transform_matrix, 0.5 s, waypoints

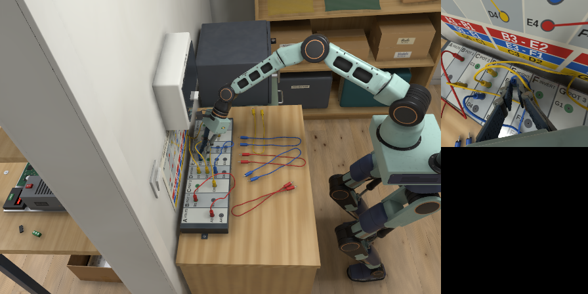R 760 -29 836, 43 36 -83, 63 -77 -1, 12. Base. Camera 506 942 2005, 12 -65 -75, -99 -7 -10
matrix: 0.643 0.633 0.431 0.760 0.520 -0.774 0.361 -0.029 0.563 -0.008 -0.827 0.836; gripper: 0.012
base: 0.000 0.000 0.000

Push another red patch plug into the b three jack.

matrix: 0.643 0.633 0.431 0.760 0.520 -0.774 0.361 -0.029 0.562 -0.009 -0.827 0.834; gripper: 0.028
